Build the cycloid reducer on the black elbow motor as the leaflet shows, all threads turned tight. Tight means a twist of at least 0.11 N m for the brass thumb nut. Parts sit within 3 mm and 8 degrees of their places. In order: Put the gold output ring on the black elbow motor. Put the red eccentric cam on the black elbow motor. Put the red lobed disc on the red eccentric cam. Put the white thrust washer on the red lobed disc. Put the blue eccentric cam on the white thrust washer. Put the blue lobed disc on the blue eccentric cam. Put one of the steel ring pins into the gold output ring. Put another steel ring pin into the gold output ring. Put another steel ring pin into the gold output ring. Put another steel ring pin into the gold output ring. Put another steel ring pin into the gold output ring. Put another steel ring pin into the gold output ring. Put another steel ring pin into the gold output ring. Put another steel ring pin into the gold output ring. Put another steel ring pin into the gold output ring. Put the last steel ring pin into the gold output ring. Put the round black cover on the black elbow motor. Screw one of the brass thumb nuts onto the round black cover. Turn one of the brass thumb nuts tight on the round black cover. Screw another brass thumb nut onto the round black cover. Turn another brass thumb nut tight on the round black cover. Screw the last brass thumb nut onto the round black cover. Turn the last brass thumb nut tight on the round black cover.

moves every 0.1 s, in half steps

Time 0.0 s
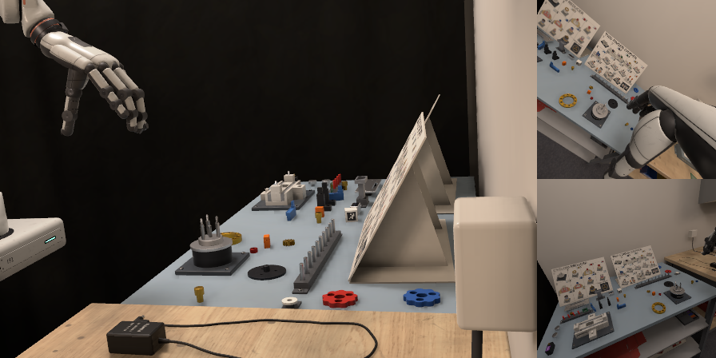C511 R414528566500600499597500476136t521485675i530648677m506649678r482650673l460647646e296463628

hold
R500504500
R500516500e500516500
R498532499e500534500
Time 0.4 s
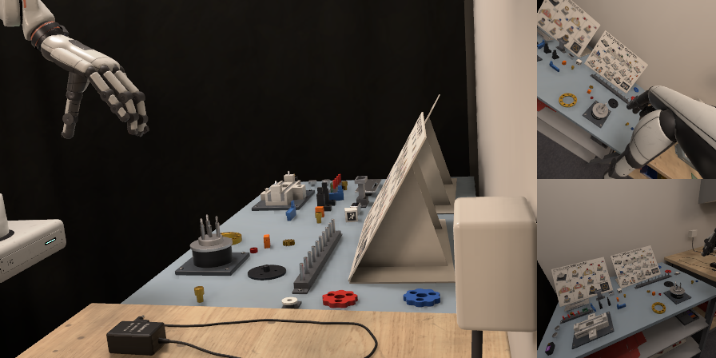C511 R414531566500600499597500476136t521485675i530648677m506649678r482650673l460647646e296464628

R498546499e500544500
R500552500e500542500
R500548500e500542500
R500542500e500542500
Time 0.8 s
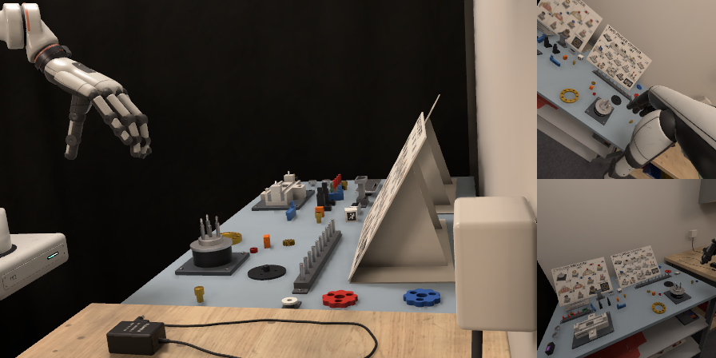C511 R414542566500600499597500476136t521485675i530648677m506649678r482650673l460647646e296473628

R498540499e500542500
R498540499e500542500
R500538500e500542500
R500536500e500542500
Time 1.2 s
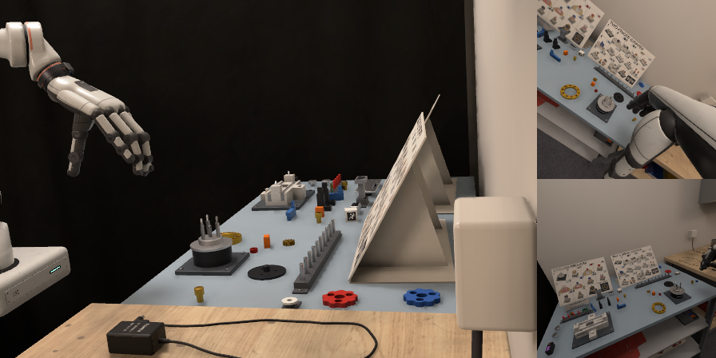C511 R414551566500600499597500476136t521485675i530648677m506649678r482650673l460647646e296482628

R500528500e500542500
hold
hold
hold
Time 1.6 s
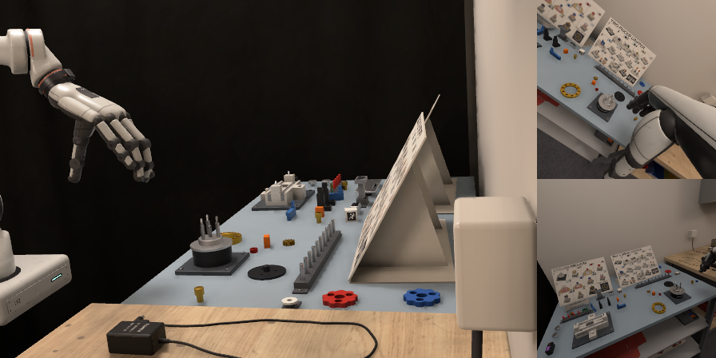C511 R414553566500600499597500476136t521485675i530648677m506649678r482650673l460647646e296488628

hold
hold
hold
B505504500
B514510500
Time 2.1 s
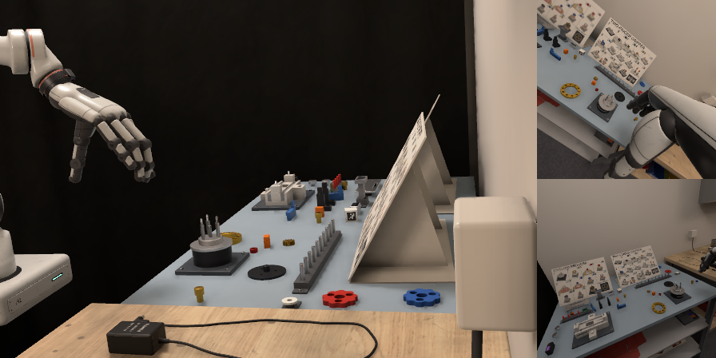C511 R415553566501600499597499476136t521484675i530648677m506649678r482650673l460647646e297488628

B525518500
B534525500
B542530500
R502502501 B547534500
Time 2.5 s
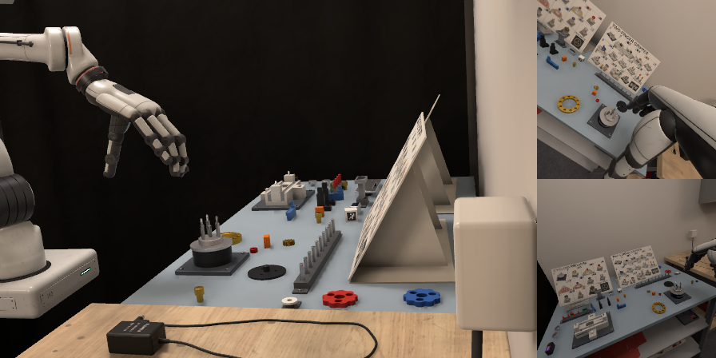C511 R434553574500600499597499476136t521484675i530648677m506649678r482650673l460647646e313488635

B549536500
B549536499
B547534499
B543531500
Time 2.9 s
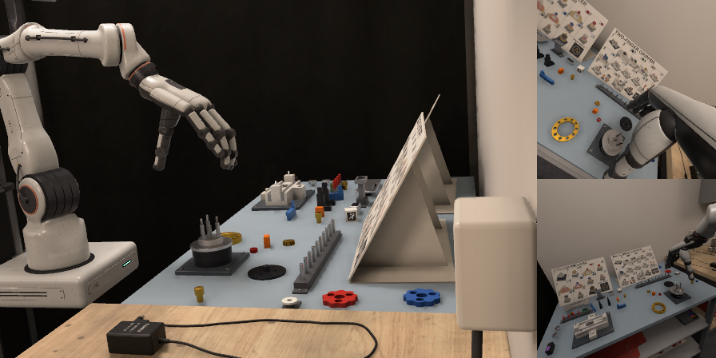C511 R458553583500600499597500476136t521484675i530648677m506649678r482650673l460647646e337488644

B537527500
B528521500
B518513500
hold
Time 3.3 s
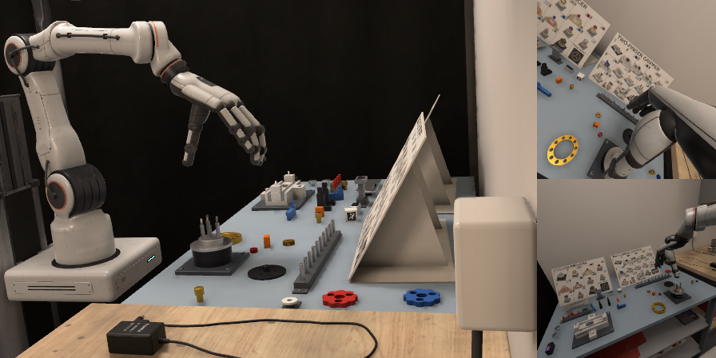C511 R471553589500600499597500476136t521484675i530648677m506649678r482650673l460647646e352488650

hold
hold
hold
hold
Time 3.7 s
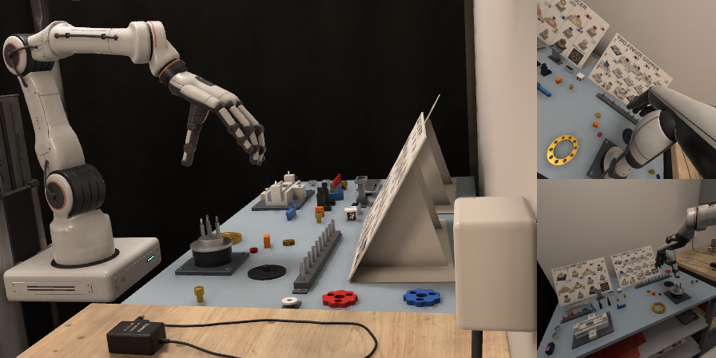C511 R470553588500600499597500476136t521484675i530648677m506649678r482650673l460647646e352488650

hold
Ri501500500r500489502l500498501
Ri502500500m502500500r500447494l502472509
Ri503500500m503500500r502412457l508428497
Rr503424428l510412459
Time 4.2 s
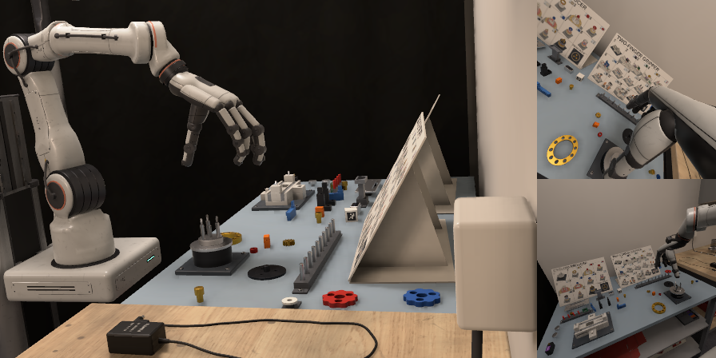C511 R470553588500600499597500476136t521485675i532648677m507649678r483594664l463614655e352488650

Rr502463436l506442434
Ri501500500r501493467l502480446
Rl500500475
Rr501500497l501500497
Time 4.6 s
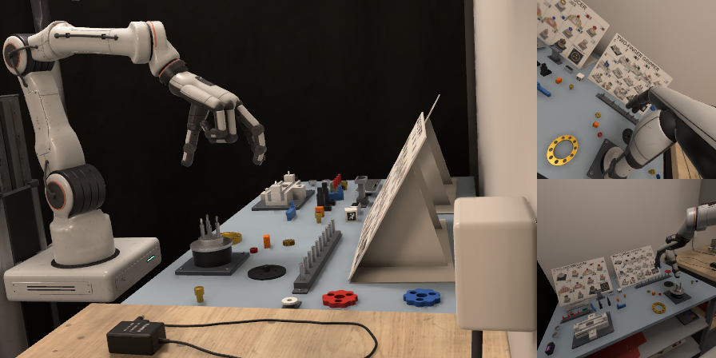C511 R470553588500600499597500476136t521484675i533648677m509649678r485556600l469555589e352488650

R500490500500496500500t500505501i500492501m500494500r501501494l501501496
R499472502500488500500t500511501i500486501m500489500
R497476512500476500500t500512501i500486500m500488500
R494504528501462498500t500513500i500489500m500488500
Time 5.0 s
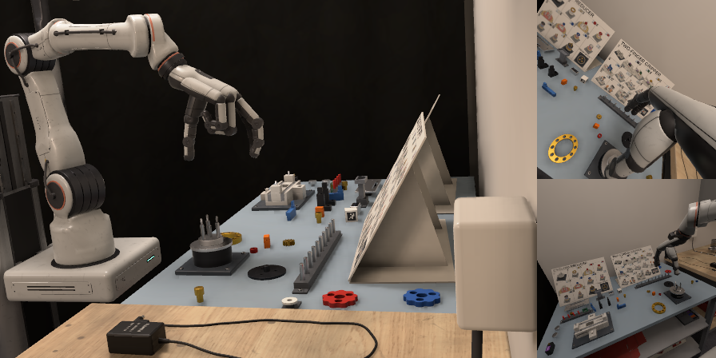C511 R470550590500600499599500485121t522494677i533635678m508639678r486557595l470556585e353487650

R494538543501450498500t500511500i500495500m500488500
R494564554503446499500t500506500i500495500m500495500
R491582561503444499500t500504500m500495500
R490586563503442499500t500505500m500499500r500500499l500500499
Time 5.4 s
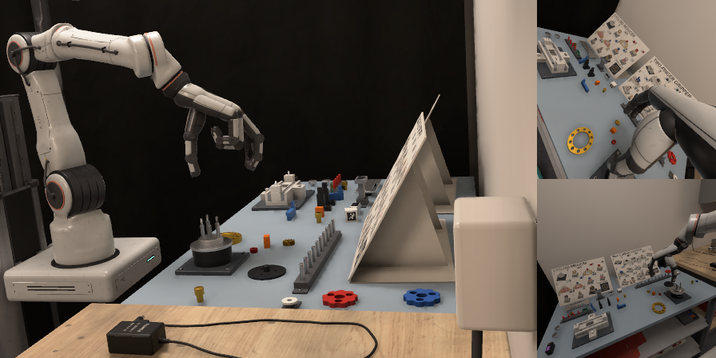C511 R469562601502600498597499525103t522504677i533628678m508630678r486557594l470556585e355487649

R490588563504440500500t500502500m500498500l500499500
R492590564504438500500
R493586551504446500500
R494572528504460500500l501500500
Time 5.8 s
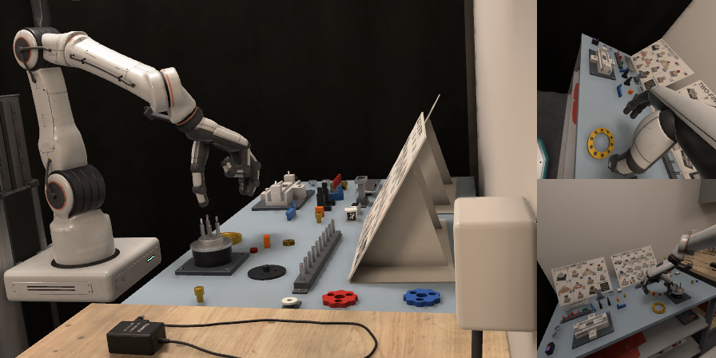C511 R467581614502600500577499564100t522506677i533627678m508628678r486557594l470555585e363485643

R498550510504476500500
R499524502
R497504501
R497498501500500500500
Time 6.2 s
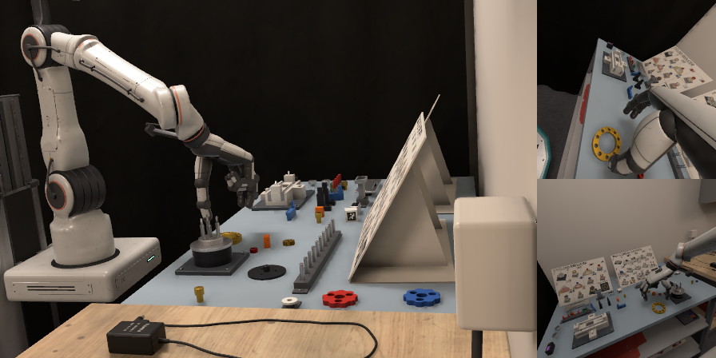C511 R467587615502600502570498572100t522506677i533627678m508628678r486557594l470555585e368484639

hold
R494510498
R486530496
R484550497
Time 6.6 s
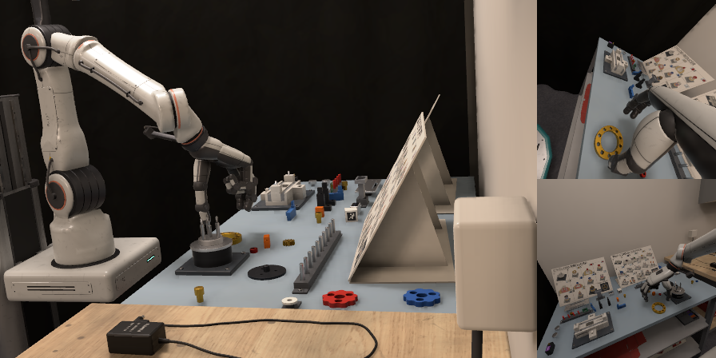C511 R466590615502600502570498572100t522506677i533627678m508628678r486557594l470555585e368484639

R488562497
R493560497
R496548498
R498526499
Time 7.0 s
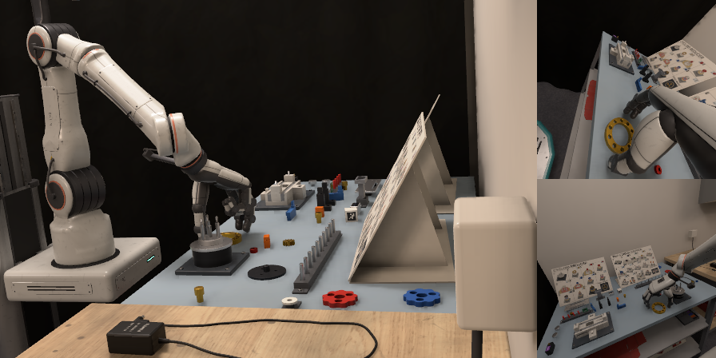C511 R464603614501600502569498572100t522506677i533627678m508628678r486557594l470555585e373484636

R497510501
hold
hold
hold
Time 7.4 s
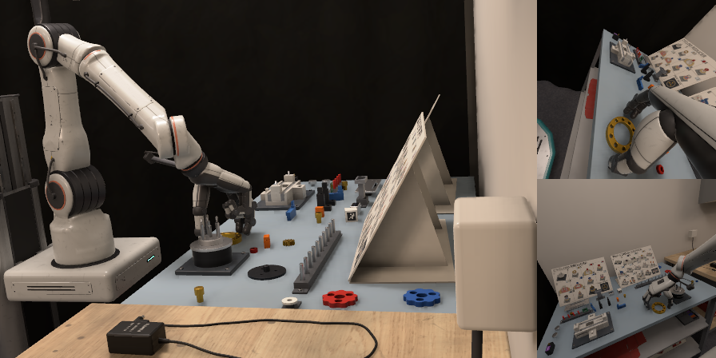C511 R464604614501600501570499572100t521506676i533627678m508628678r486557594l470555585e373484636

R498506499t500499500
R498508499
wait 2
Rt500506500i500494500m500495500
hold
Ri500494500
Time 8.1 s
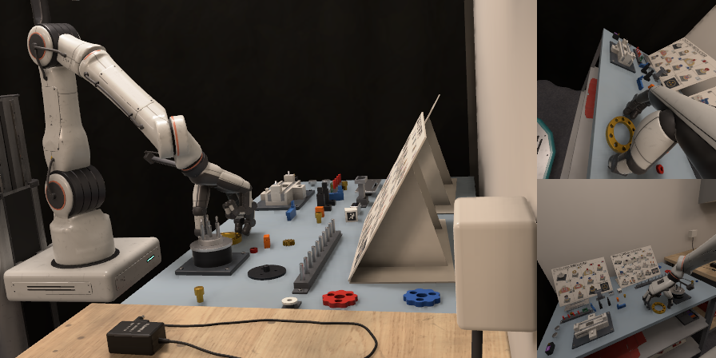C511 R464604614501600500570499572095t522507676i533623678m508625678r486557594l470555585e373484636

Rt500507500i500494500m500495500
Ri500495500m500495500
Ri500495500
Rt500507500i500495500m501495500
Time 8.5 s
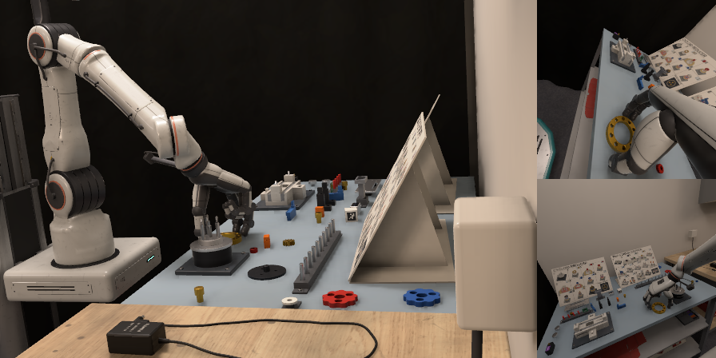C511 R464604614501600500570499572089t522508676i533617678m508621678r486557594l470555585e373484636

Rt500507500i500495500m501495500
Rt500508500i500495500
Ri500495500m500495500
Rt500508501i500495500m500495500
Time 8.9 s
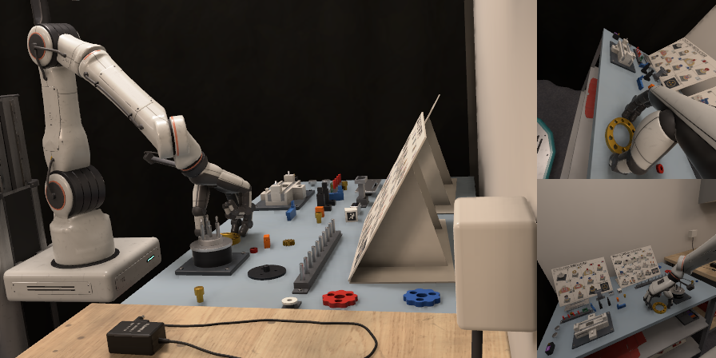C511 R464604614501600500570499572083t522510676i533611678m509616678r486557594l470555585e373484636

Ri500495500
Rt500503501i500501500m500495500
Rt500502500m500496500
Rm500496500
Rt500504500i500498500m499500500
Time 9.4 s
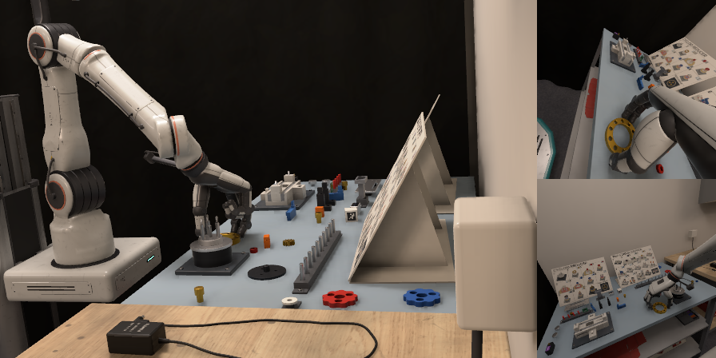C511 R464604614501600500570499572079t521510676i534611678m509610678r486557594l470555585e373484636

Rt500511500i500495500m500498500r500501497l500501498
Rt500517500i500493499m500495499r500500496l501500496
R499502502t501519500i499493499m500494499r500500496l501501496
R499492502t501519499i499493499m500493498r500500496l501501496
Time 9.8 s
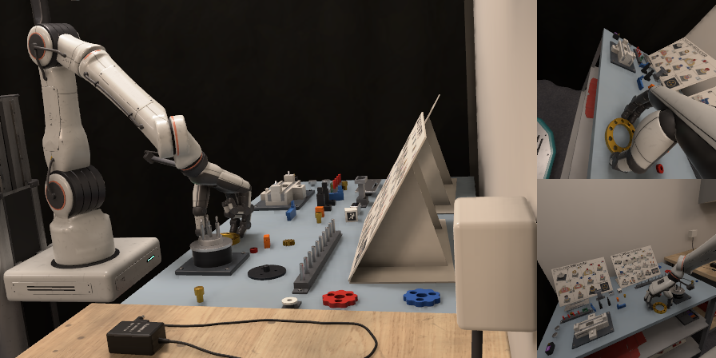C511 R464604614501600500569499572076t521512677i534609678m509610678r486557590l470556581e373484636

R500468500i499492499r500500496l501501496
R499438493503504497500m500492498r500500496
R497418481501508498500r499501496l500501497
R499406462500510500500r499501496l500500497
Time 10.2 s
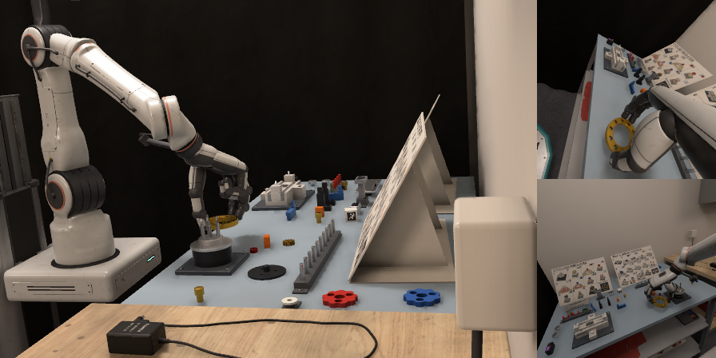C511 R464590612503600501572497569076t522513676i534609678m509610677r486557585l470557577e368484640

R497410440501512503500r499501496l500501497
R496426418501512503500r500501497l500501497
R496442403499512502500
R496454394498510504500m500492499r500502498l500501498
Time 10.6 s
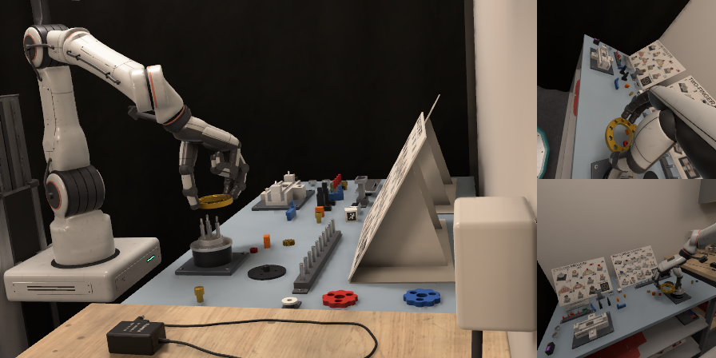C511 R463574593503600501578497562076t522513676i534609678m509610677r486558581l469558573e369484640

R494462391498510504500
R495470389498510504500
R495492411498510504500r499502499l500501500
R497526442497510503500
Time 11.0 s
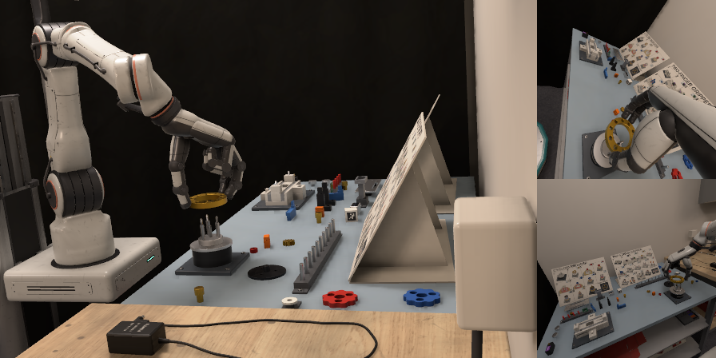C511 R462571573501600502583498556076t522513676i534609678m509610678r486560580l469559572e377485630

R498538475
R499520493497502501500
hold
hold
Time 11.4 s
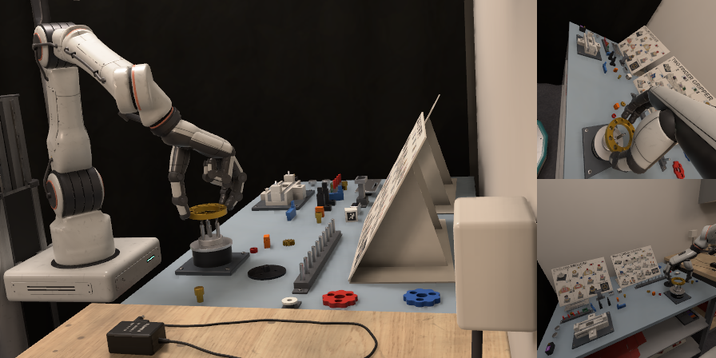C511 R462575571501600501584499555076t522513676i534609678m509610678r485561580l469560572e378485628

R499500502498500499500
hold
R502500501497502501500
R504506502497504503500
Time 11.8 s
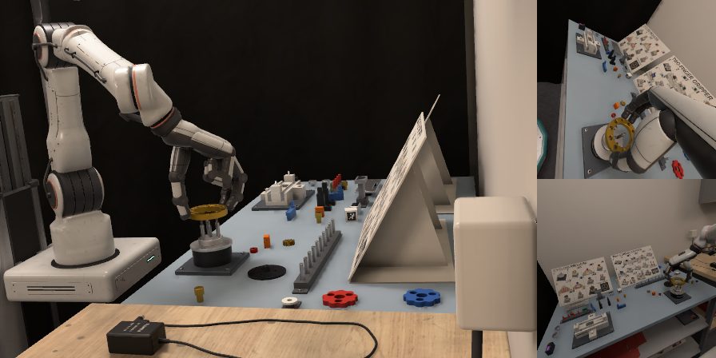C511 R462576571500600499584500554076t522513676i534609678m509610678r485561580l469560572e378485629

R503524503
R499542502
R498550499
R497548501
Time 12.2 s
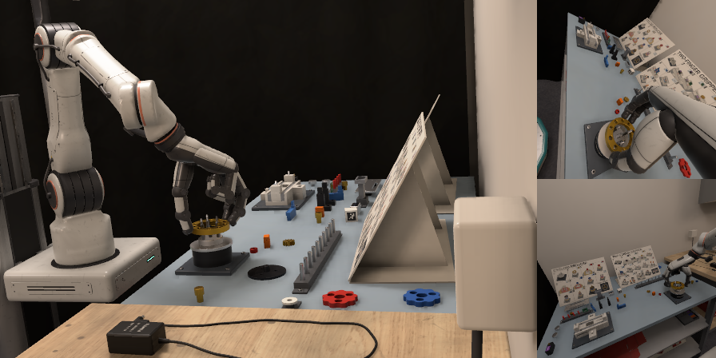C511 R462585571499600499585501553076t522513676i534609678m509610678r485561580l469560572e379485627

R499528502
hold
hold
hold
hold
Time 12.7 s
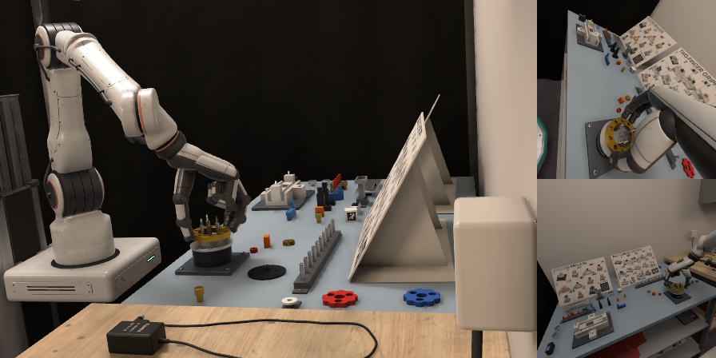C511 R462587571500600499585501553076t522513676i534609678m509610678r485561580l469560572e380485626

hold
R498498499
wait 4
R497500501502500501500
hold
R500502500
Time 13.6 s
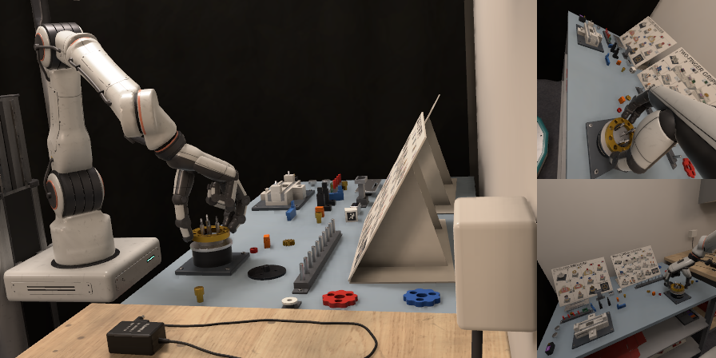C511 R462587571499600500585501553076t522513676i534609678m509610678r485561580l469560572e380485626

R499504502
R499504502
hold
hold
hold
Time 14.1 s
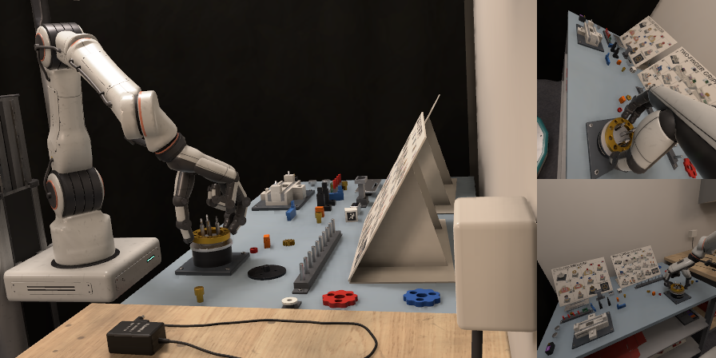C511 R462588571499600500585501553076t522513676i534609678m509610678r485561580l469560572e380485626

R500508500
R500516500
R499516502
R497510501
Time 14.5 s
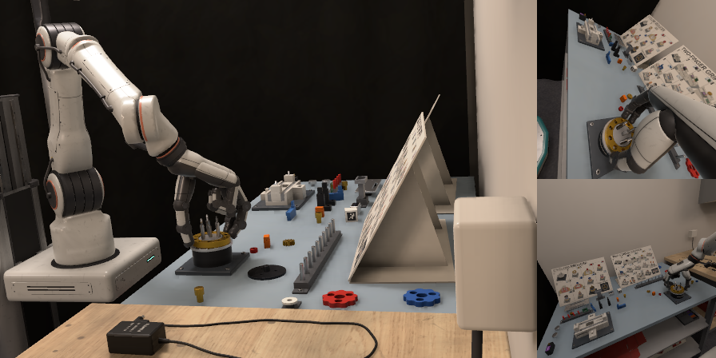C511 R462591571499600500585501553076t522512676i534609678m509609678r485561580l469560572e381485625

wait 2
R500504500t499513500i499494500m500494499
Rt500504500i500498500m500498500
Rt500499500i500501500m500501500
Rt500499500i500502500m500502500
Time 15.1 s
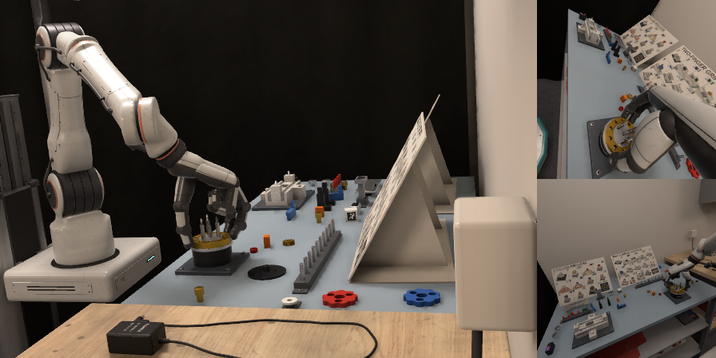C511 R462591571500600500585500553077t522511676i534610678m509610678r485561580l469560572e381485625

Rt500499500i500502500m500502500
Rt500498500i500502500m500502500
Rt500495500i500507500m500507500r500499502l500499502
Rt500494500i500511500m500511500r501496505l500500504
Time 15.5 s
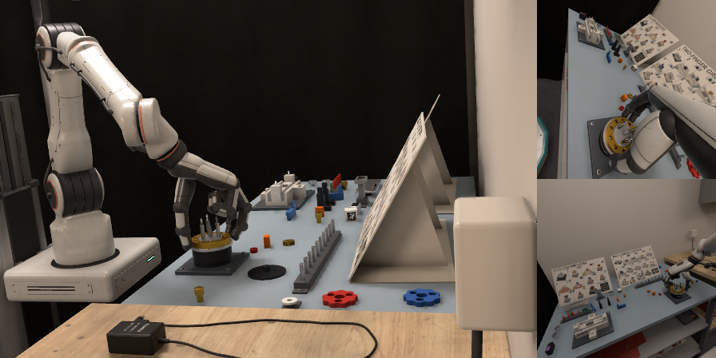C511 R462592571499600500585501553087t522507676i534615678m509615678r486560581l468559573e381486624

Rt500498500r500497509l501498505
Rt499502500r500499506l502497508
Rt499505500r500500504
R498496499r500500503l500500504
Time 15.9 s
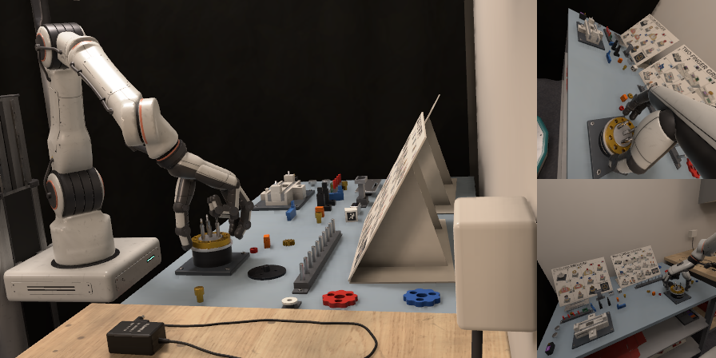C511 R462592571499600500585501553093t521508676i534622678m509623678r486558589l470556582e381485624

R500490500r500500503l500500503
R499472502r500500503
R499452502r500500503
R497436501r500500503l501499501
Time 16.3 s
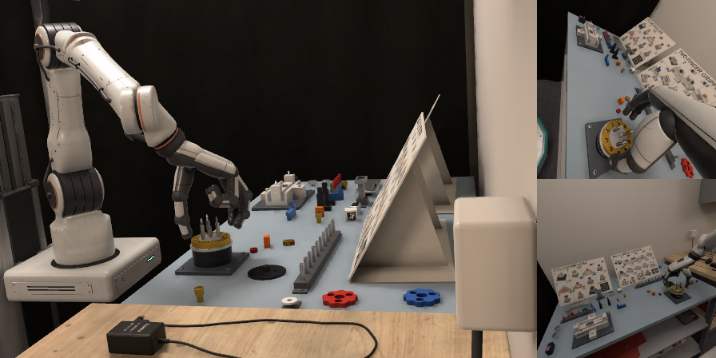C511 R462584571500600500585501553091t521510676i534622678m509623678r486557592l469556584e380485626

R500428500
R500432500r500500501
R500444500
R500468500
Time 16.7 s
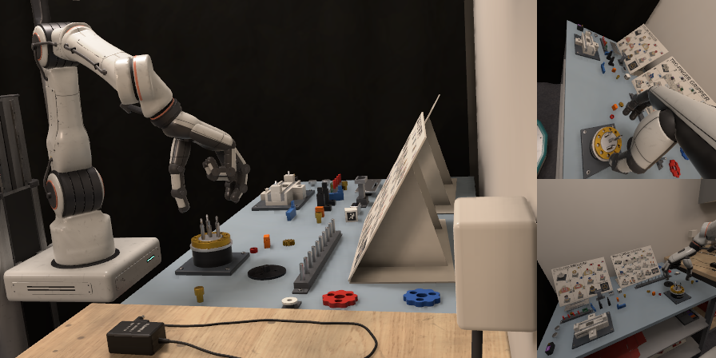C511 R462571571500600499585501553091t521510676i534622678m509623678r486557594l470556585e377485630

hold
R500500500
hold
hold
Rt500497501i498505501m499493498
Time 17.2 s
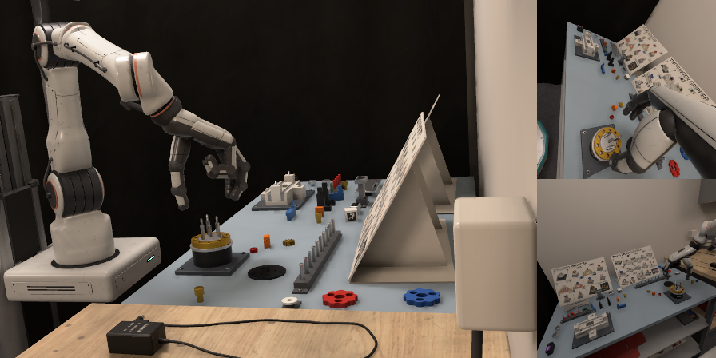C511 R462570571499600500585501553091t521510676i534623678m509623678r486557594l470556585e377485630

Rt500490501i494512501m498469486
Rt500483501i492520500m498449460
Rt501484499i492518498m500450443
Rt501485497i493511497m501471445
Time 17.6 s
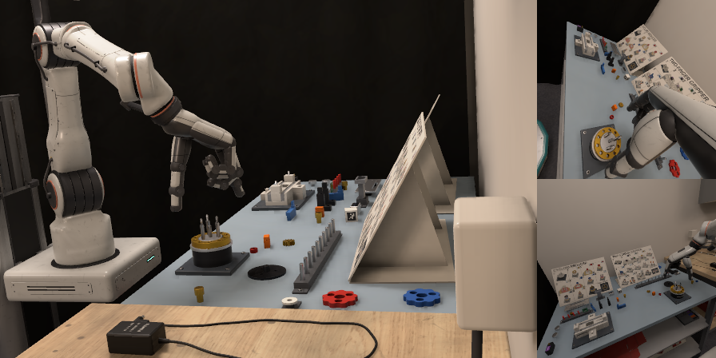C511 R462570571499600500585501553092t521492677i525644678m507566628r486557594l470556585e377485630

Rt500491498i497505498m501490469
Ri498505498m501498488
Ri499506498m501500496
hold
